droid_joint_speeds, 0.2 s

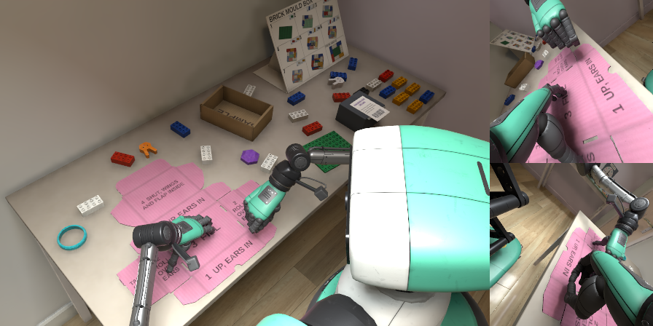R joints 43 60 -52 118 87 -61 -46, 390 -120 40, 7 2 -100, 2 100 2, 0, tips 17 39 106, 19 51 107, 6 44 68, -10 41 61, -22 40 55. L joints 45 33 -49 96 70 -67 -43, 479 45 3, 8 0 -100, -13 99 -1, 96, tips 15 29 113, 20 -122 114, 4 -124 113, -13 -122 111, -28 -117 92. Torso joints 243. Base. Camera 8 378 945, 46 -51 -73, -70 -71 5

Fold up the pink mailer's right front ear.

[-0.11, 0.11, 0.08, -0.03, 0.13, 0.16, -0.05, 1.00, -0.001, -0.007, -0.003, 0.000, 0.011, 0.004, 0.000, 0.000, 0.000, 0.000, 0.000, 0.000, -0.001, 0.000, 0.006, 0.00, 0.00, 0.00, 0.00, 0.00, 0.00, 0.00, 0.00, 0.000, 0.000, 0.000, 0.000, 0.000, 0.000, 0.000, 0.000, 0.000, 0.000, 0.000, 0.000, 0.000, 0.000, 0.000, 0.000, 0.000, 0.000, 0.00]
